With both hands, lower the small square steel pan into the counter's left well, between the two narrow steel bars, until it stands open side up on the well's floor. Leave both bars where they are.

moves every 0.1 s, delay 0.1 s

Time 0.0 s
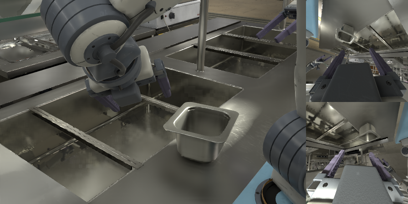C526 R581558469423558472524487404080e617485423 L492557368517567572404528497080e546485340

hold
R500503500 L500503500
R500510500e500509500 L500510500e500509500
R500519500e500518501 L500519500e500518500
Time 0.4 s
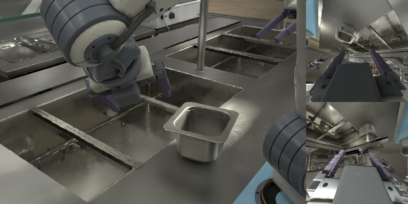C526 R581558469423558473524487404080e617485424 L492557368517567572404528497080e546485340

R500527500e500525501 L500527500e499525500
R500529500e500527501 L500530500e499527500
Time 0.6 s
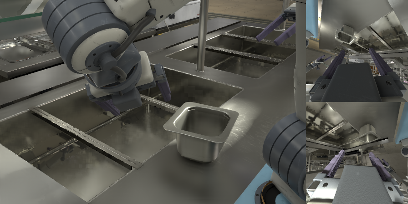C526 R581560469423558472524487404080e617487424 L492560368517567572404528497080e546487340

R500528500e500527500 L500528500e500527500
R500521500e500525497 L500521500e502525501
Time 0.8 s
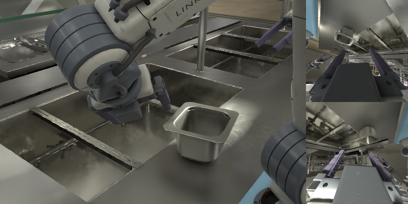C526 R581565469423558472524487404080e617492424 L492565368517567572404528497080e546492340

hold
R500505500 L500505500
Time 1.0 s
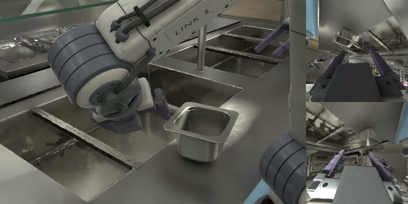C526 R581569469423558472524487404080e617496424 L492569368517567572404528497080e546496340

R500503500 L500502500
R500503500e500503500 L500503500e500503500
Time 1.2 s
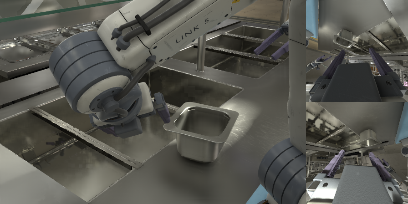C526 R581570469423558473524487404080e617498423 L492570368517567572404528497080e546498340

R500504500e500505500 L500504500e500505500
R500504500e500506499 L500505500e500506500
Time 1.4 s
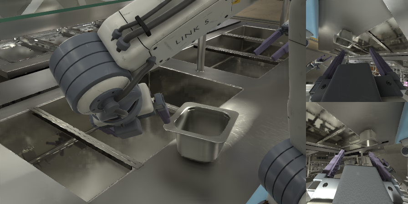C526 R581571469423558473524487404080e617498424 L492570369517567572404528497080e546498340

R500505500e500506500 L500505500e500506500
R500506500e500506500 L500505500e500506500
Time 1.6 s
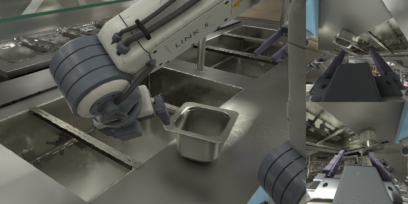C526 R581571469423558472524487404080e617499423 L492571369517567572404528497080e546499340

R500506500e500506500 L500506500e500506500
R500506500e500506500 L500506500e500506500
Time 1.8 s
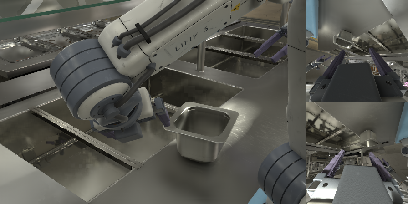C526 R581572469423558472524487404080e617500423 L492572369517567572404528497080e546500340

R500506500e500506500 L500506500e500506500
R500506500e500506500 L500506500e500506500
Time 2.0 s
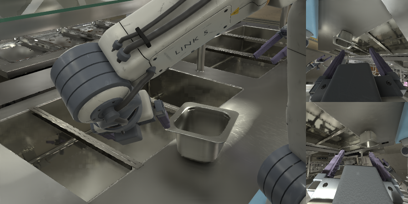C526 R581573469423558472524487404080e617501423 L492573369517567572404528497080e546501340

R500506500e500505500 L500506500e500505500
R500505500e500505500 L500505500e500505500
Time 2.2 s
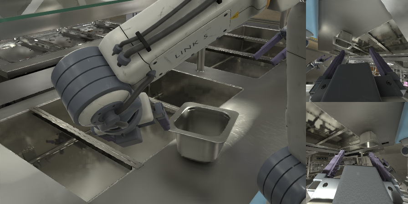C526 R581574469423558472524487404080e617502423 L492574369517567572404528497080e546502340

R500504500 L500504499
hold
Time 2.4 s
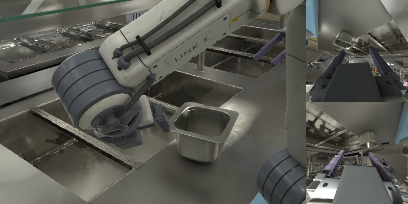C526 R581575469423558473524487404080e617503423 L492575369517567572404528497080e546503340

L500502500
L500501500
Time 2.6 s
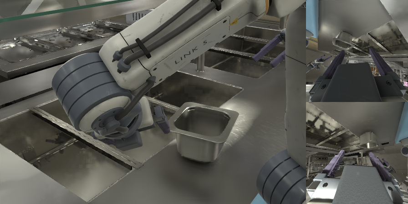C526 R581576469423558472524487404080e617503424 L492575368517567572404528497080e546503340

R500501499
hold
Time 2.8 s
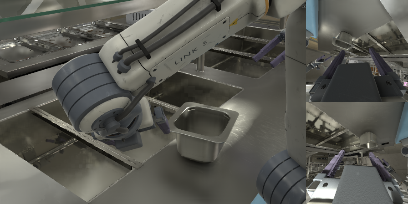C526 R581576469423558472524487404080e617503424 L492576368517567572404528497080e546503340

hold
hold
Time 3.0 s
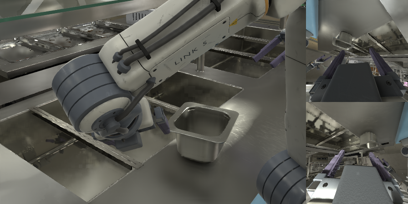C526 R581576469423558472524487404080e617503424 L492576368517567572404528497080e546503340

R499501499502498500500 L502501502499502502500
R496502498505495500500 L503502504499505504500
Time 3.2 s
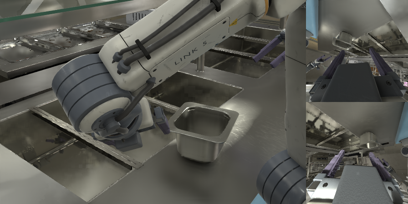C526 R581576469423558472524487404080e617503423 L492576368517567572404528497080e546503340

R492504495509490500500 L505505507497510507500
R489506493512486500500 L507507510496513509500
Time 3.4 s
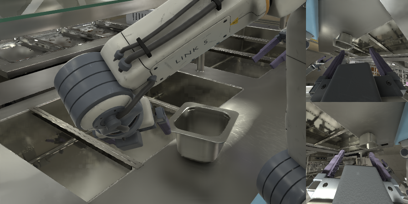C526 R580576468424559472527490404080e617503423 L493576369518568571403525500080e547503340

R487507491514483499500 L508508512495516511500
R486508491516481499495 L509508513495517513495
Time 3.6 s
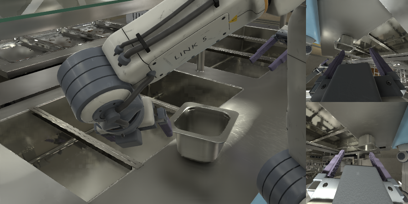C526 R578577467426561470535496406080e617503423 L494577371519571568402520507080e547503341

R485508491516481500500 L509508513495518513500
R485508491516481500500 L509508514495518513496
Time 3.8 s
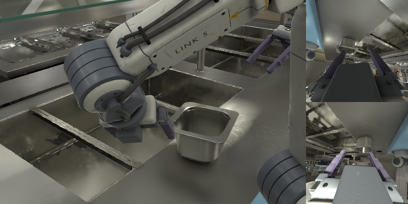C526 R576579466430564468545504411075e616503422 L495579373521574564402514516075e549503341

R485508491516481500500 L509508514495519513500
R485508491517481500494 L508508514495519514497
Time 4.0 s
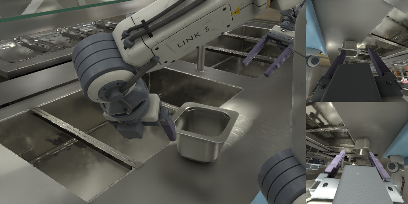C526 R573580464434567466554512417075e615503421 L497580375522577560404507526073e550503342

R485508491517481500500 L509508514495519514500
R485507491517480500497 L508508514495518514497
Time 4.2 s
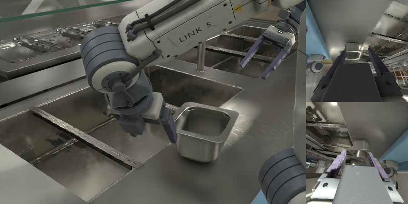C526 R571581463437569466561517422069e615503420 L498581377522580556406502533070e552503342

R485507491517480499500 L508508513495518513500
R485507492517481499497 L508508513495518513496
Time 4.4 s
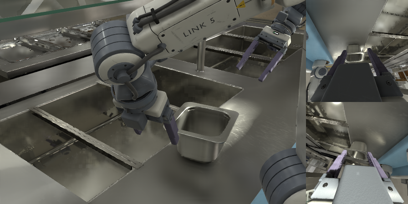C526 R568583462442574466571526434066e615503418 L500583380521584551411495545067e554503342

R485507492516481500500 L508507513495518513500
R485507492516481500496 L508507514495518513497
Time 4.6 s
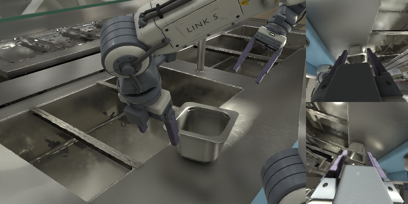C526 R566584460446577467577531445063e615503417 L501584382519587546417490554063e556503342

R485507492516481500500 L508507514495518513500
R484507492517481500497 L507507514495518513496
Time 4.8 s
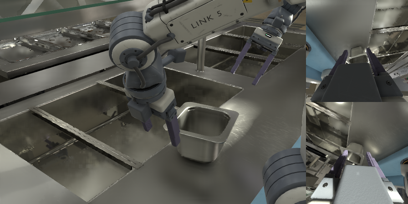C526 R563585459449580468583535456059e615503416 L502585384517589542423486563060e558503342

R485507492517481500500 L507506514495519514500
R484506493517481500497 L507506514496519514497
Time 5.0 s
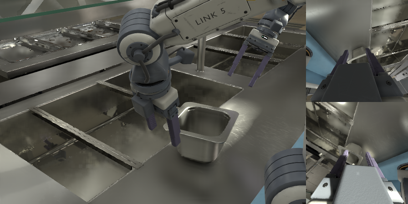C526 R561586458453583471587538469056e615503414 L503586386515591537431482571056e559503341

R485505493517481500500 L507506514496519513500
R484505493516480500497 L507506514495518513500
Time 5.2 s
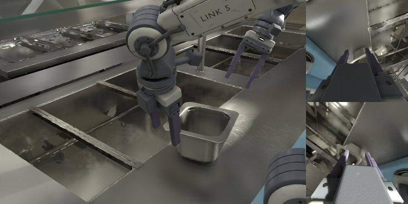C526 R558587456456586474590540482053e615503413 L505587388511593534441479578053e561503340

R484506493516480500500 L507505514495518513500
R484505493516481500500 L506505515495518514496
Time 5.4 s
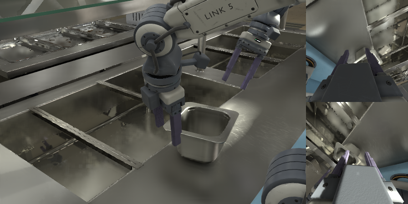C526 R556588455459588477591541496050e616503412 L506588391508595530451477584053e561503339

R484505493517481500500 L506505515495518514500
R484505493517481500497 L506505515495518513500
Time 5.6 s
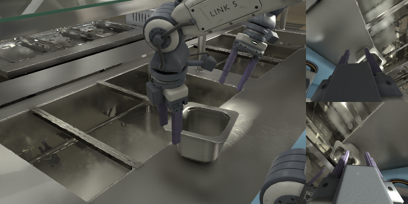C526 R553589454461590481591541509050e616503411 L507589393503596527461477589049e562503338

R484505493517481500500 L507504515495518513500
R484505493516481499500 L506504515495518513500
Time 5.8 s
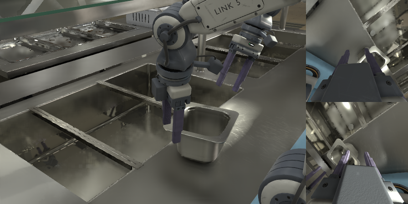C526 R551590453464592486589539523047e617503411 L508590395499597524472477593049e562503337

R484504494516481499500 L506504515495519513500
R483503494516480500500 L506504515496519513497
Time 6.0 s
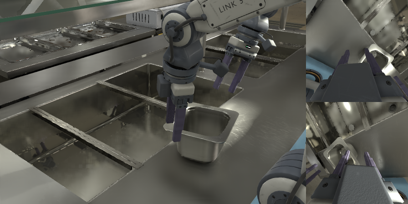C526 R548591452465593490586536536047e618503410 L509591398494598521484478596049e562503336

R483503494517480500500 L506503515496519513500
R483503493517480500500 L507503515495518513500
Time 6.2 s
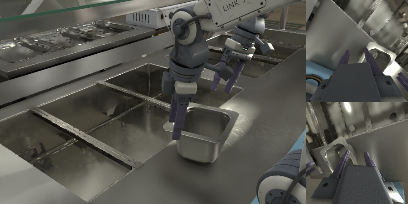C526 R546591452466594494583533545047e618503411 L509591400490597520493479598046e561503336

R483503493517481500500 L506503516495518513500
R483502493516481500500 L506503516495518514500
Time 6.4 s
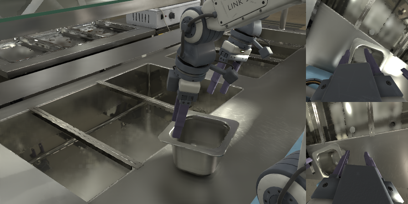C526 R543592450467594501576526560047e618503411 L511592403483597518507483598046e561503335

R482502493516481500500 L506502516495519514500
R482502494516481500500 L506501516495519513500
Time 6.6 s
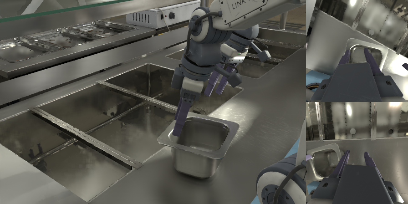C526 R540592449467594506569520569047e619503411 L512592405478596517518487597046e560503335

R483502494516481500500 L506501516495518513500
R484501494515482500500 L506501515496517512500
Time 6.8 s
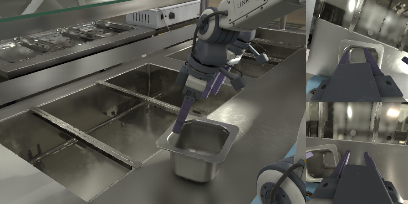C526 R537593448466594511561513578047e618503411 L513593408472595517529491595046e559503336

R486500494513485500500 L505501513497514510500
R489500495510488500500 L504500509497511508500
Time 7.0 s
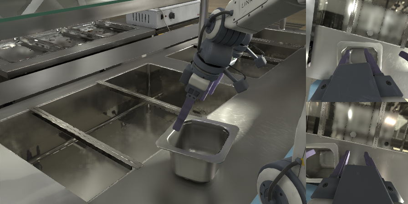C526 R534593447465593515553506585047e618503412 L514593410468593518539496592046e558503336

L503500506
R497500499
